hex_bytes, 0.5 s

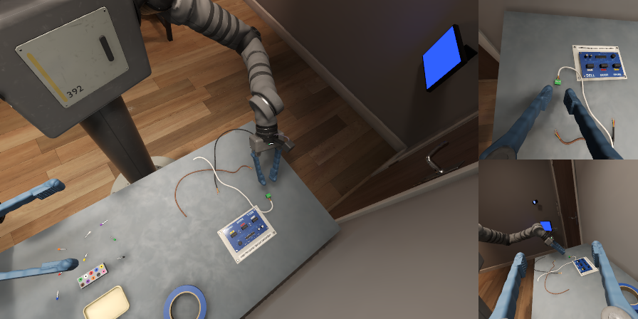R -244 430 74, 91 7 41, 41 3 -91, 124. L 187 702 281, 18 82 -55, -92 -5 -39, 23. Camera 769, 12 89 44, 99 -13 0

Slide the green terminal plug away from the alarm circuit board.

8008018018018008000008137FB8C486A7707EDCFD
